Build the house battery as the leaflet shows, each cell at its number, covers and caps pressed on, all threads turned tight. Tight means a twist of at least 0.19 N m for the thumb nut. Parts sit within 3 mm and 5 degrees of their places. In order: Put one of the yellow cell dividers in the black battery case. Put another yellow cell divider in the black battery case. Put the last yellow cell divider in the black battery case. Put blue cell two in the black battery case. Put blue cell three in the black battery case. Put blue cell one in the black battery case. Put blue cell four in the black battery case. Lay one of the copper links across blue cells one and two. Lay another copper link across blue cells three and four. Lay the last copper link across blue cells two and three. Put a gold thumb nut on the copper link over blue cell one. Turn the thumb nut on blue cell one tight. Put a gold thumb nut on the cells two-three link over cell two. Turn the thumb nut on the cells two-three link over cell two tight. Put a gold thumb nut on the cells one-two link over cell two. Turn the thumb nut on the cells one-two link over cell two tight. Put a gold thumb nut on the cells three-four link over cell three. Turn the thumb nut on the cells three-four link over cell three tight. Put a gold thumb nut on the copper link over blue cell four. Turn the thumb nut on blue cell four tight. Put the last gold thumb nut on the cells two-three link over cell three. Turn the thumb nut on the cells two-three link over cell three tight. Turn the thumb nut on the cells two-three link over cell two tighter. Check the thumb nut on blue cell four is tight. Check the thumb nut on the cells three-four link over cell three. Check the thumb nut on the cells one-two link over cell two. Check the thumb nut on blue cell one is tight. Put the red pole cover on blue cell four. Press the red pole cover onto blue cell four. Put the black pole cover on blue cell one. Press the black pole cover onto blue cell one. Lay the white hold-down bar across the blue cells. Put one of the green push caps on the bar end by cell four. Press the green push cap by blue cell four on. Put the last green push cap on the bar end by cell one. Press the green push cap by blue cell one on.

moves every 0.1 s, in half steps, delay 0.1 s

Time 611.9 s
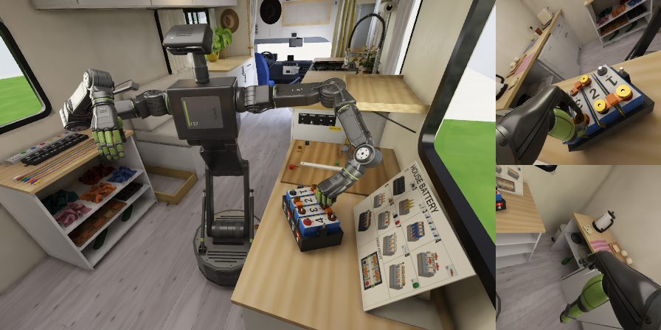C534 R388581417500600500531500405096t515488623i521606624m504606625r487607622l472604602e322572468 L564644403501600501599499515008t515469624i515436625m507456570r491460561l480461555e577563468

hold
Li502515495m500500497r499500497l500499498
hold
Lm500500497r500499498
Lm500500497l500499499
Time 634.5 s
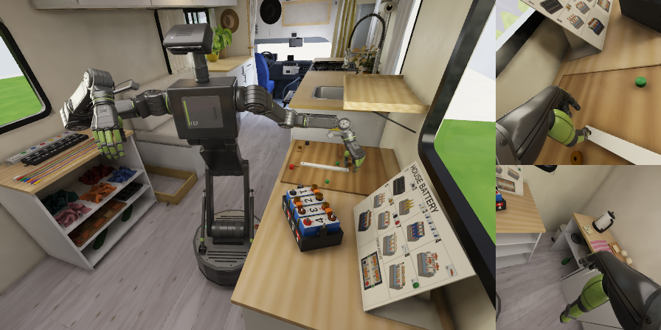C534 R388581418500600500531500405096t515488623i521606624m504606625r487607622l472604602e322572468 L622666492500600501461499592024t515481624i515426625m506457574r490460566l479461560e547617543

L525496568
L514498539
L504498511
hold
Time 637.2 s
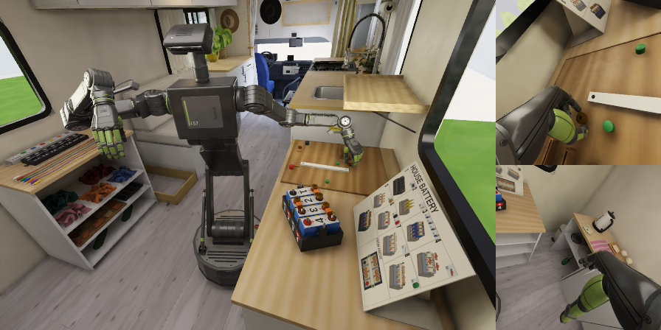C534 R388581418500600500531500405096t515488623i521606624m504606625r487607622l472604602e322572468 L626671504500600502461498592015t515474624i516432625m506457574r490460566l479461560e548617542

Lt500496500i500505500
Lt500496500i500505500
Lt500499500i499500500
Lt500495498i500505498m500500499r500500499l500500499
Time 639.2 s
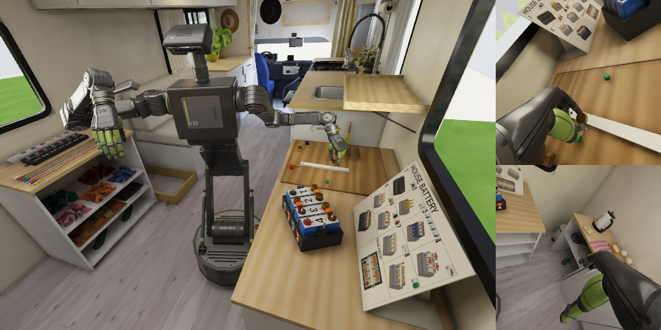C534 R388581418500600500531500405096t515488623i521606624m504606625r487607622l472604602e322572468 L601661499501600502460499592009t515470624i515437625m506455563r490459556l478459551e527621552

L479428495e501506496
L497444497e512504493
L502474499
L502494499
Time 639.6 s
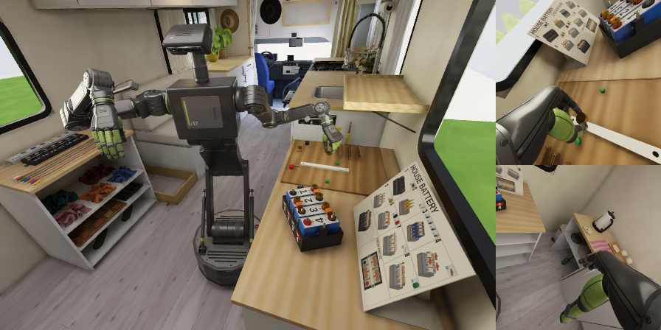C534 R388581418500600500531500405096t515488623i521606624m504606625r487607622l472604602e322572468 L594647498501600501460499592009t515470624i515437625m506455563r490457556l478459551e525622552

hold
hold
hold
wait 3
B504499500
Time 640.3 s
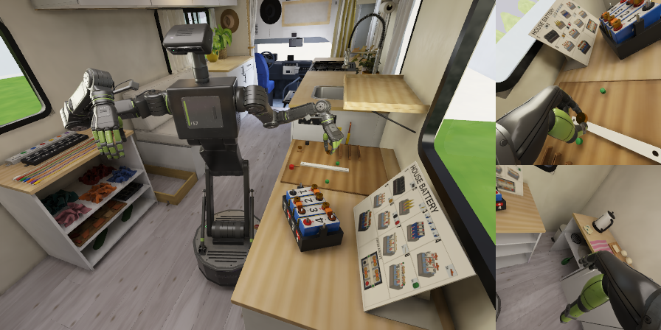C534 R388581418500600500531500405096t515488623i521606624m504606625r487607622l472604602e322572468 L595646498500600501461499592009t515470624i515437625m506455563r490457556l478459551e526622552

B516496500
L501498496 B531491500
B541488500
L493496486501500497500 B544487500
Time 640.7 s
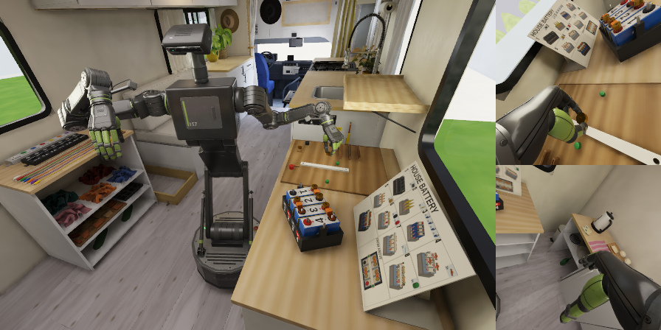C534 R387580414499600499531499405096t515488623i521606624m504606625r487607622l472604602e320572461 L593647493500600501461499592009t515470624i515437625m506455563r490457556l478459551e524622545

B540489500
B528493500
hold
hold
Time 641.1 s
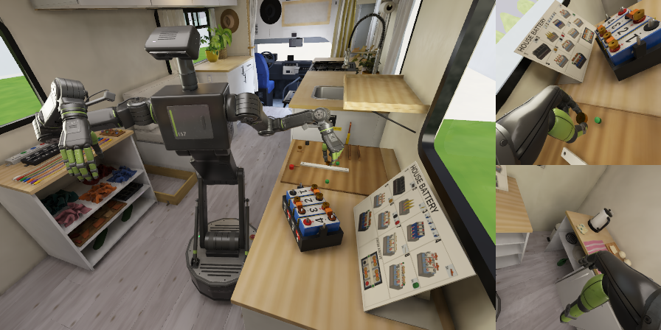C534 R379582392500600501531501405096t515488623i521606624m504606625r487607622l472604602e313572446 L586646473501600502461498592009t515470624i515437625m506455563r490457556l478459551e517622529

hold
hold
hold
L497496486
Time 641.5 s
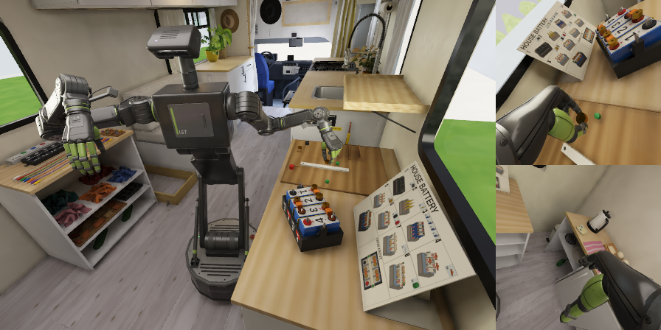C534 R381580397499600499531500405096t515488623i521606624m504606625r487607622l472604602e314572446 L587647477500600501460500592009t515470624i515437625m506455563r490457556l478459551e517622529

hold
hold
hold
hold
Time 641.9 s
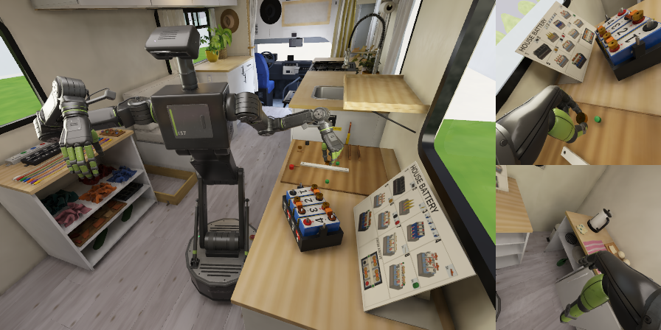C534 R380581395500600500531500405096t515488623i521606624m504606625r487607622l472604602e314572446 L586646475501600501461499592009t515470624i515437625m506455563r490457556l478459551e517622529

L496496482500510500500
L491494465500520500500
L487492452500528500500
L484492444500532500500
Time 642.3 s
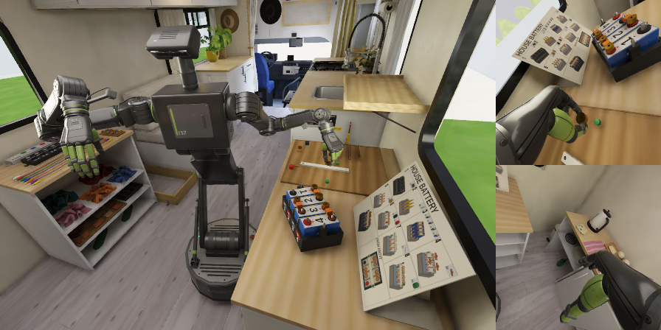C534 R380581396500600500531500405096t515488623i521606624m504606625r487607622l472604602e314572446 L586646471501600501470499595009t515470624i515437625m506455563r490457556l478459551e521622528

L485490442500536500500
L485490442500536500500t500486496
L483490442501536502500
L483490442501536502500
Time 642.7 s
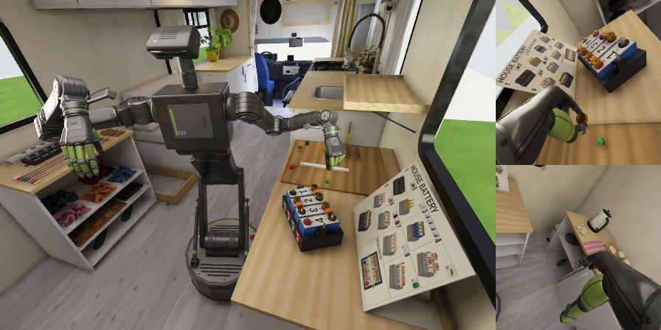C534 R380581396500600500531500405096t515488623i521606624m504606625r487607622l472604602e314572446 L583644458501600501496499600009t515470624i515437625m506455563r490457556l478459551e531620524

L483488442500536500500
L483488440500536500500
L485490440500536500500
L483490442498536501500
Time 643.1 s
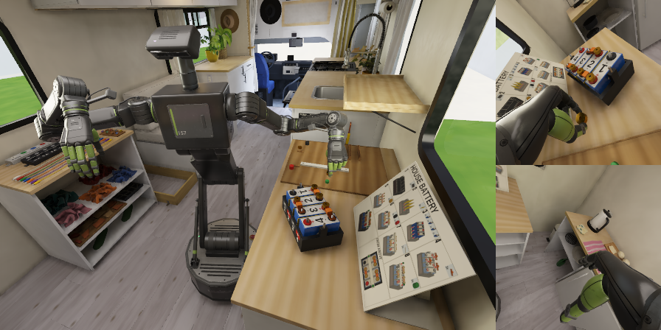C534 R380581395500600500531500405096t515488623i521606624m504606625r487607622l472604602e314572446 L579642445500600501524499597009t514470624i515437625m506455563r490457556l478459551e542618516

L483490442498536501500
L483490442500534500500
L484490444500534500500
L485488442500536500500
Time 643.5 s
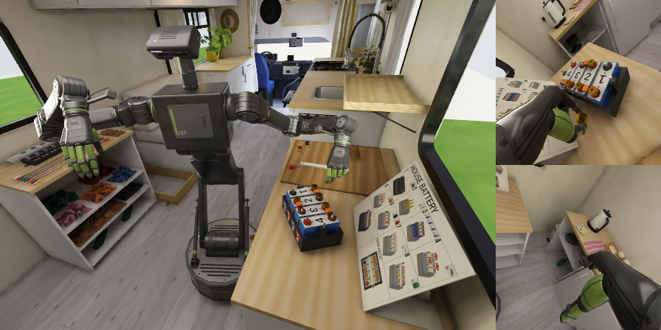C534 R380581395500600500531500405096t515488623i521606624m504606625r487607622l472604602e314572446 L576640432500600501549499587009t514470624i515437625m506455563r490457556l478459551e552615507

L485488442500536500500
L483488442500536500500
L483488442498536501500
L483488442498534501500
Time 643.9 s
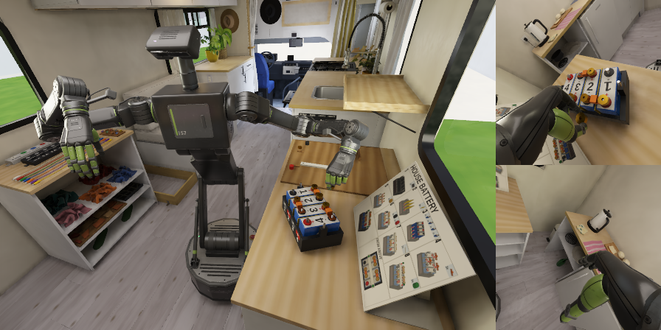C534 R380581395500600500531500405096t515488623i521606624m504606625r487607622l472604602e314572446 L573639419500600501571499570009t514470624i515437625m506455563r490457556l478459551e561609494

L483490442500534500500
L483490442499536498500
L483488442497536499500
L483488442498536501500
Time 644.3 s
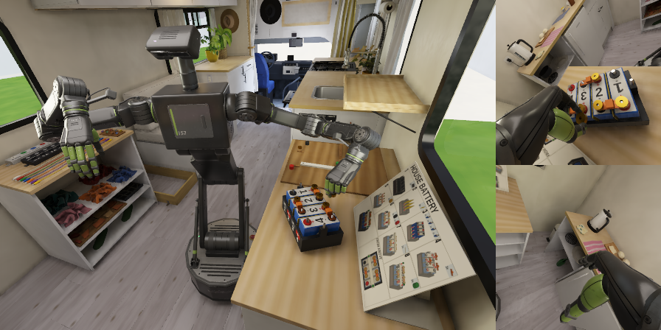C534 R380581395500600500531500405096t515488623i521606624m504606625r487607622l472604602e314572446 L570637407500600501586499552009t514470624i515437625m506455563r490457556l478459551e567603483

L481488443500536500500
L482488445500534500500
L487490458498526501500
L489490470498522501500e509386450
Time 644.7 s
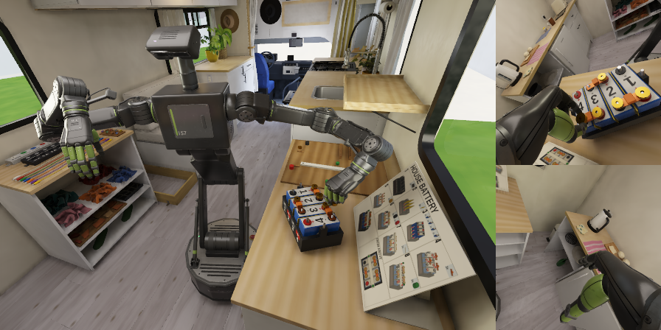C534 R380581395500600500531500405096t515488623i521606624m504606625r487607622l472604602e314572446 L567635393500600501597499524009t514470624i515437625m506455563r490457556l478459551e573584465

L493494481498514501500t502486496e501374455
L499496492
L498500501500500500500
L499498503
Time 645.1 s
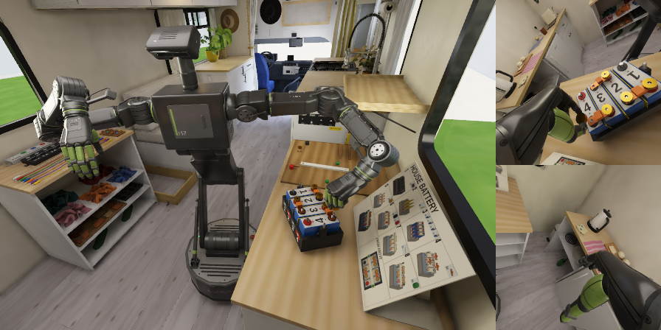C534 R380581395500600500531500405096t515488623i521606624m504606625r487607622l472604602e314572446 L566634389500600500599500516009t514470624i515437625m506455563r490457556l478459551e573568459

hold
hold
hold
L495518504
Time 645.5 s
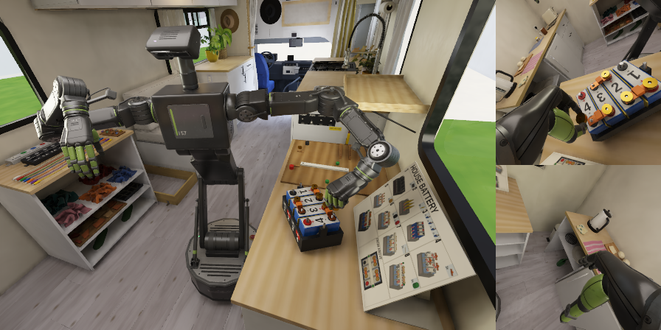C534 R380581395500600500531500405096t515488623i521606624m504606625r487607622l472604602e314572446 L566634389500600500599500516009t514470624i515437625m506455563r490457556l478459551e573567458

L491536505
L493530505500498500500
L497516503
hold
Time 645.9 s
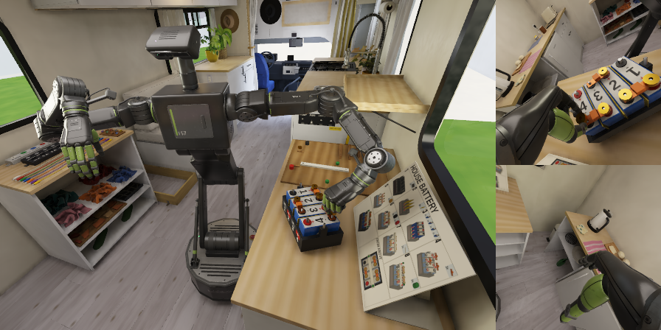C534 R380581395500600500531500405096t515488623i521606624m504606625r487607622l472604602e314572446 L565641389500600500599499517009t514470624i515437625m506455563r490457556l478459551e572567457

hold
L498496501
hold
hold
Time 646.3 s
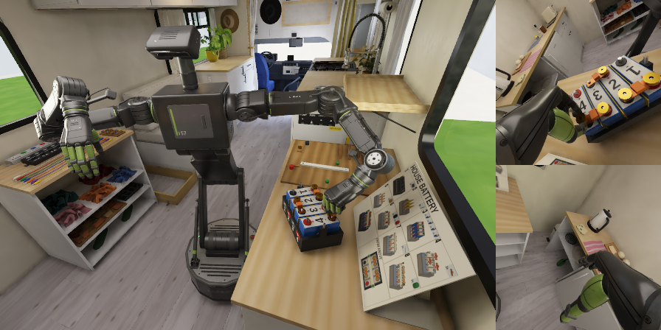C534 R380581395500600500531500405096t515488623i521606624m504606625r487607622l472604602e314572446 L565641389501600500599499517009t514470624i515437625m506455563r490457556l478459551e572567457

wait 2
L499498503
L499500503
L499502503
L499504503t503486496
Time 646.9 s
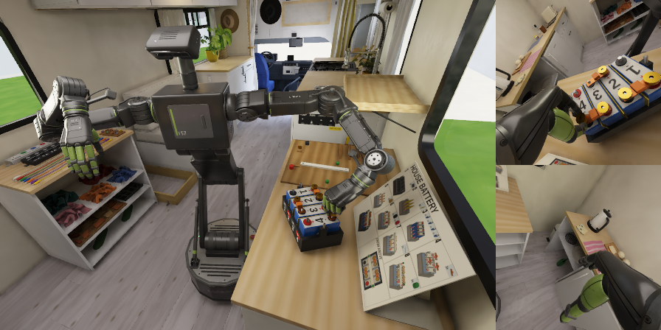C534 R380581395500600500531500405096t515488623i521606624m504606625r487607622l472604602e314572446 L565641389501600500599499517009t514470624i515437625m506455563r490457556l478459551e572567457

L499506503
L499506503
L499504503
L497504503
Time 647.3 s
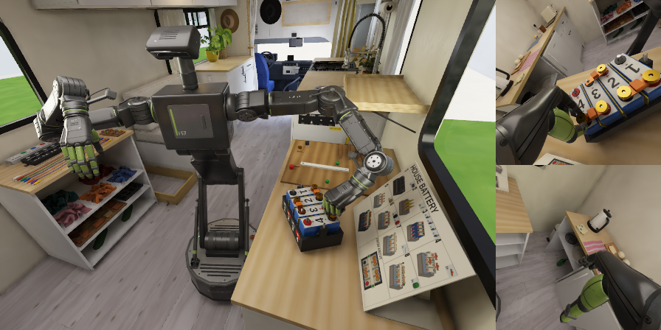C534 R380581395500600500531500405096t515488623i521606624m504606625r487607622l472604602e314572446 L566643389501600500599499517009t516470624i515438625m506455563r490457556l478459551e572566455

hold
L499496503
hold
hold
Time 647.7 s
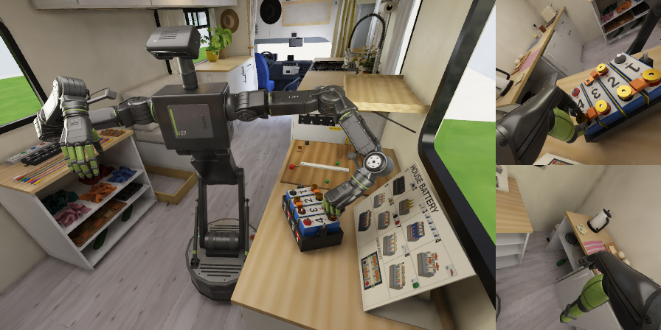C534 R380581395500600500531500405096t515488623i521606624m504606625r487607622l472604602e314572446 L566643389501600500599499517009t516470624i515438625m506455563r490457556l478459551e572566455

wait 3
Lt500492498i501508498m500500501r500500501l500500501
Lt500503500i500497500m500500502r500501502
Lt500505500i500495500m500500503r500501502l500501502
Lr500501502l501501502
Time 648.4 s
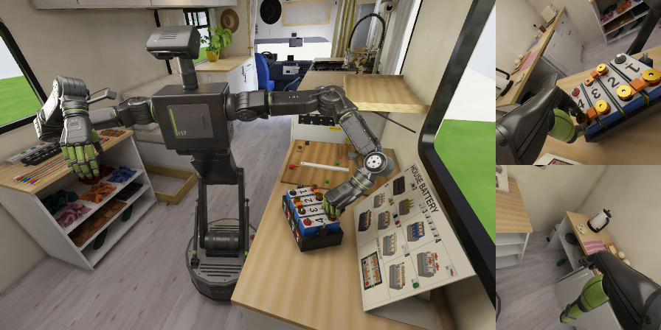C534 R380581395500600500531500405096t515488623i521606624m504606625r487607622l472604602e314572446 L566643389501600500599499517013t516473624i515435625m506455565r490458557l478459552e572566455

Lm500500502r500500502l501501502
Lm500500502
Lt500499500i500501500r500500501l500500501
Lt500495499i500505499m500500502r500500501l500500501
Lt501489498i501512498r500500501
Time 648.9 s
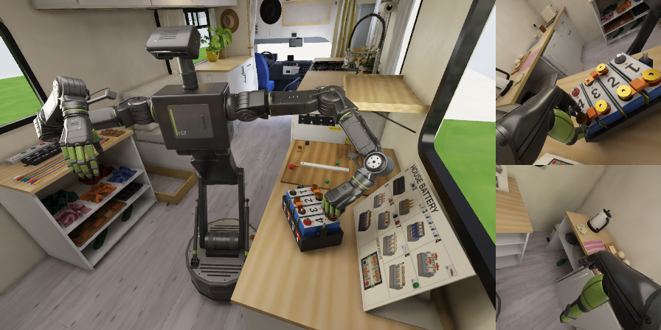C534 R380581395500600500531500405096t515488623i521606624m504606625r487607622l472604602e314572446 L566643389501600500599499517014t516474624i515434625m506455567r490458560l478460555e572566455

Lt501484497i502516497r500500501
Lt498486497i502514496m500500501l501500501
Li503514496r500500501
Lt497486497
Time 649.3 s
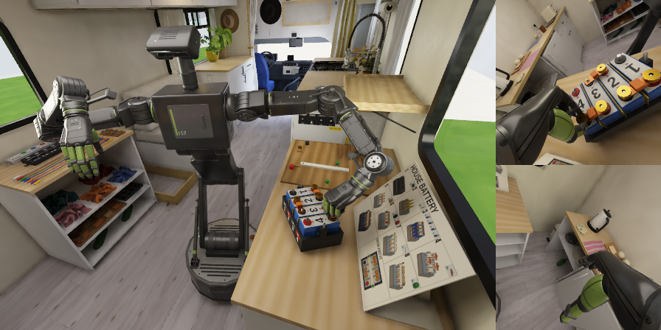C534 R380581395500600500531500405096t515488623i521606624m504606625r487607622l472604602e314572446 L566643389501600500599499517009t515470624i515438625m507456568r490458561l479460555e572566455

Li504514495
Lt498485496i504515495
Lt498484496i504515495
Lt499483497i502515496m500500501
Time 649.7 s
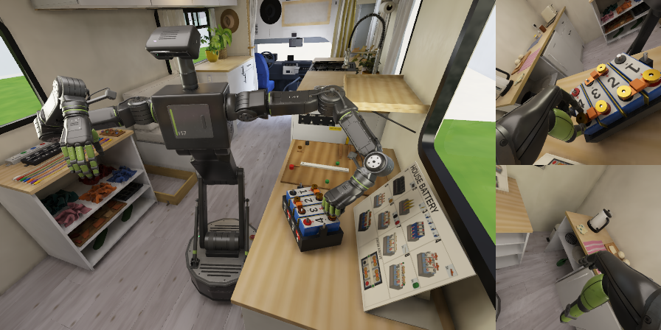C534 R380581395500600500531500405096t515488623i521606624m504606625r487607622l472604602e314572446 L566643389501600500599499517007t509469624i522439625m507456569r490458561l479460556e572566455

Lt500483497i500516495
hold
Lt497497500i503503500
Lt495500500i504500500l500500501
